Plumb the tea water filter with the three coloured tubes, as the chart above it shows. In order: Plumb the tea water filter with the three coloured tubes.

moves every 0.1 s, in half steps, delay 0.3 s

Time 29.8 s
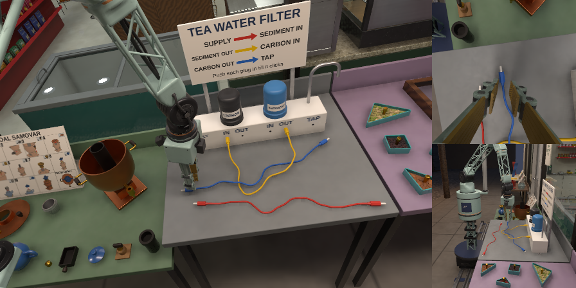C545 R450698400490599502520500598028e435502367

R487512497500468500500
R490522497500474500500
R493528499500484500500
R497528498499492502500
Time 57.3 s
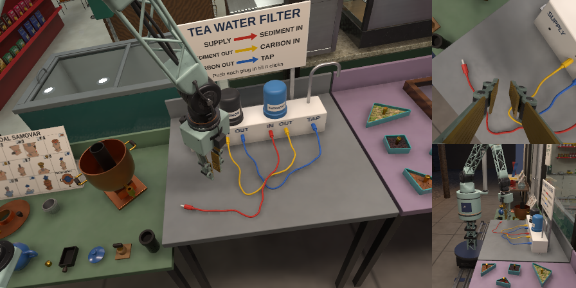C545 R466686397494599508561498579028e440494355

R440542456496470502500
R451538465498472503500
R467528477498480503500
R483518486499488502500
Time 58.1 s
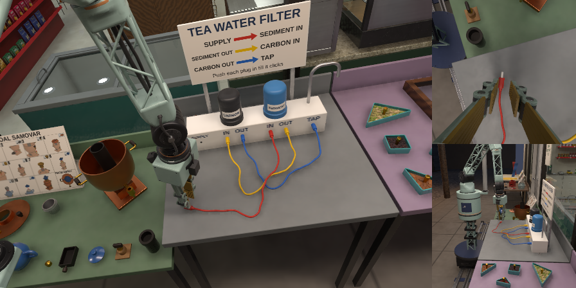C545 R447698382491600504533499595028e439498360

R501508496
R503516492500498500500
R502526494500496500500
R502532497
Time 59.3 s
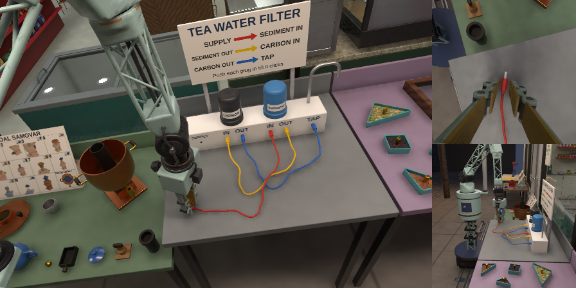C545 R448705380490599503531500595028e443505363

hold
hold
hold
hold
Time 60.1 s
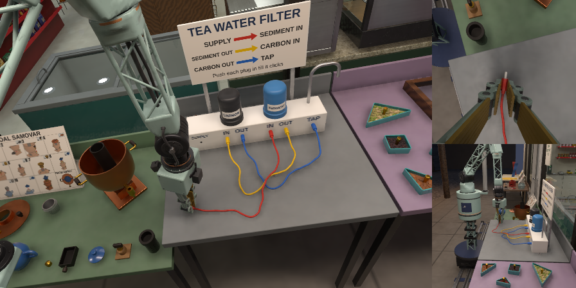C545 R448705380490599503531500595013e443505363

R506456541500534500500
R511470557499536502500
R514486569499538502500
R515496578500540500500
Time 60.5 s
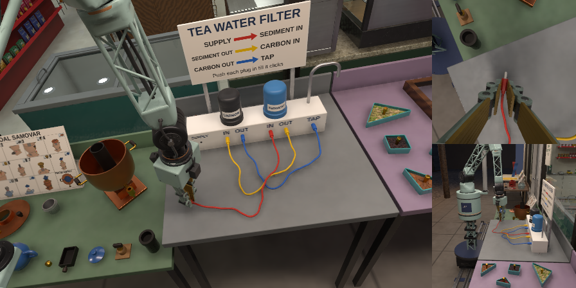C545 R448698385491599505549499587013e439498361

R517496579503540500500
R517492579504540498500
R517494579504540498500
R514496579503540500500
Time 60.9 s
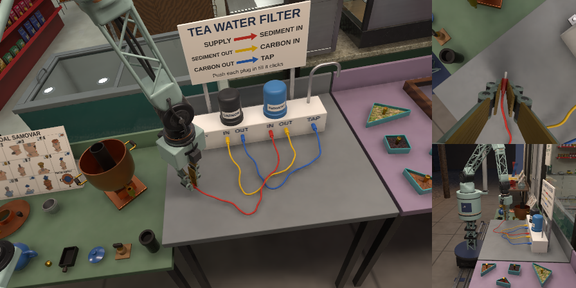C545 R451696400492600506571502570013e435500365

R514496577503540500500
R514498577503540500500
R512498575504540498500
R510500569504540498500
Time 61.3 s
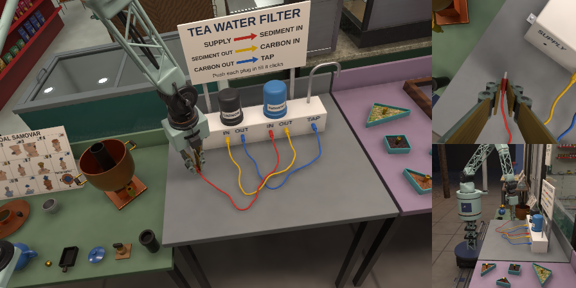C545 R455695417495600508589501546013e432503371

R505500555504540498500
R503502538503532500500
R502500524501522498500
R501500511501510498500
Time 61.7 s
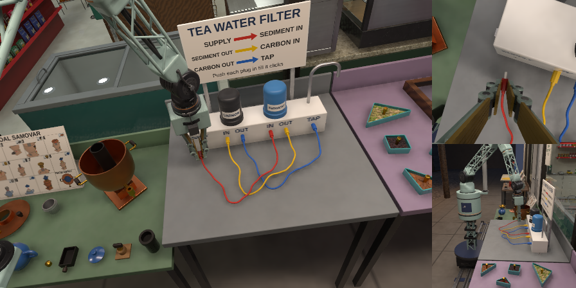C545 R457694431497600509598501518013e429506376

hold
hold
R499500512
R498500522500502500500
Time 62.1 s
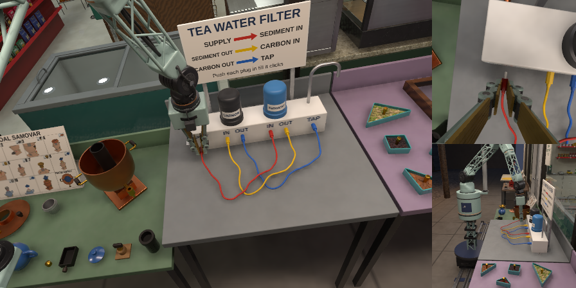C545 R457695434499600510600500508013e428507377

R499500524
R498500522
R497500520
R497500526
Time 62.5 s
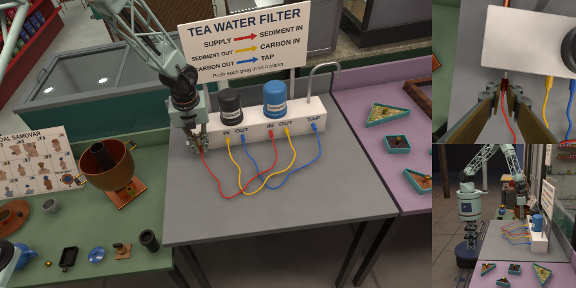C545 R457695438499600510600500507013e427508379

R500500523503500500500
R500500523
R500500520
hold
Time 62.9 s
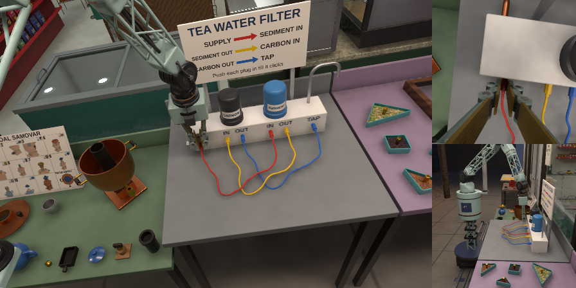C545 R457695441499600509600500507013e426510381

R502500504
R502500497
R501498496
hold
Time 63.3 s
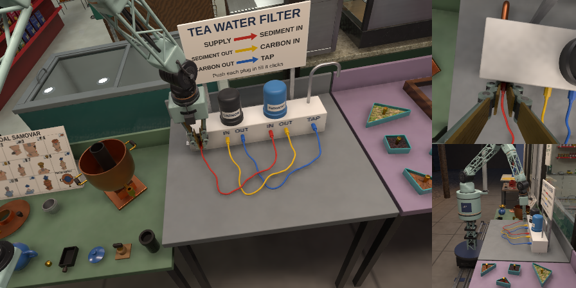C545 R456695442499600510600500507013e426510381

R500498497
hold
R500498497502500501530
R500498497497500500500
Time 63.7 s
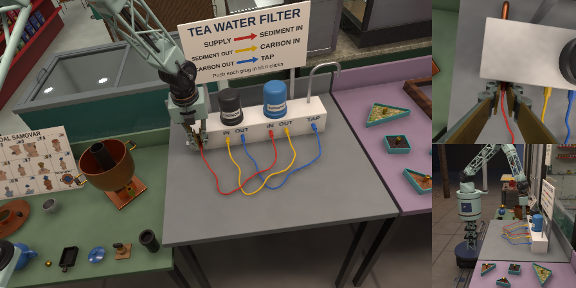C545 R456695442500600510600499507013e426510381

hold
hold
hold
hold
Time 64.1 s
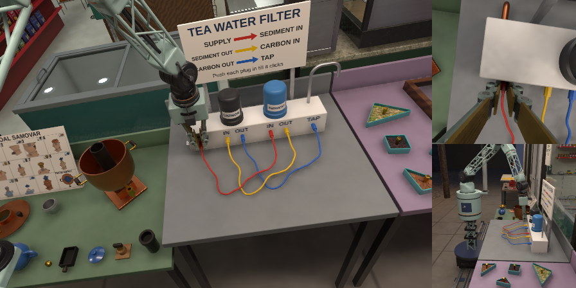C545 R457695442499599511600500507025e426509380

R501498498
R501486496
R501470488
R501448473
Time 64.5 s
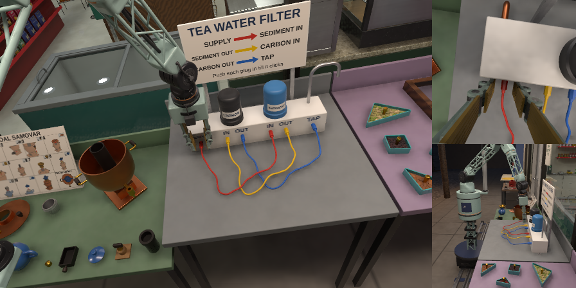C545 R457694441499599511600500507044e426509380

R503434457
R504430437
R505436422
R507444417
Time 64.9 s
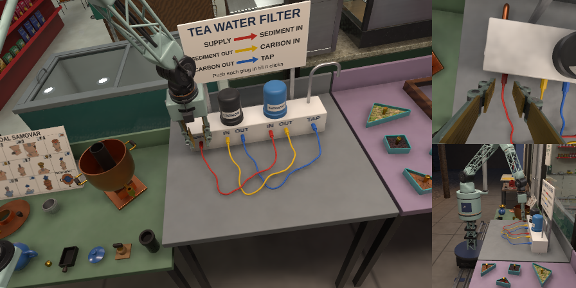C545 R457685436500599511600500507044e425501373

R507446419
R506454431
R503462444
R501476463
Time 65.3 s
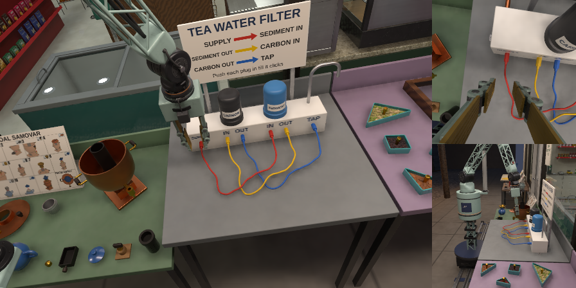C545 R458672419500599512600499507044e423487359

R501486476
hold
R501498498
hold
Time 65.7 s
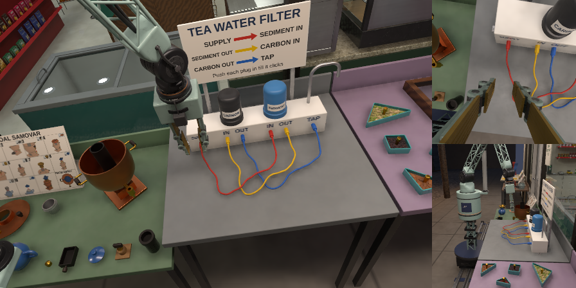C545 R459666410500599512600500507044e422481351

R500500500
hold
hold
hold
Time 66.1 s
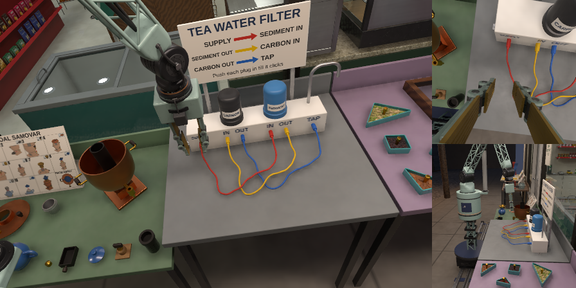C545 R459666410499599511600500507044e422481351

hold
hold
hold
hold
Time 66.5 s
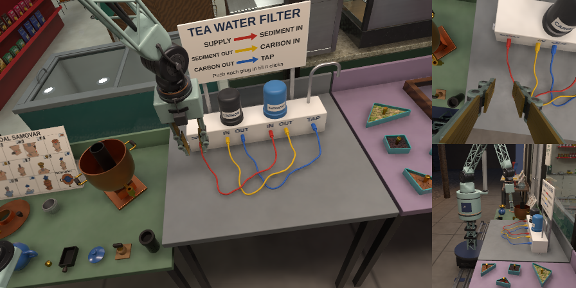C545 R459666410499599511600500507044e422481351

hold
hold
hold
hold
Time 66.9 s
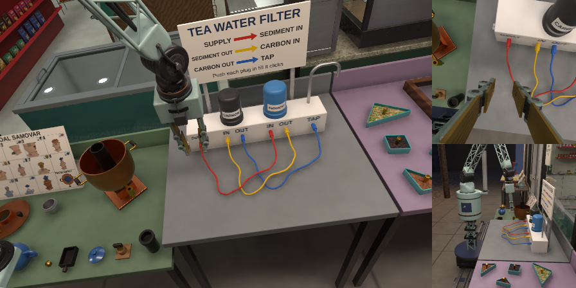C545 R459666410499599511600500507044e422481351

done
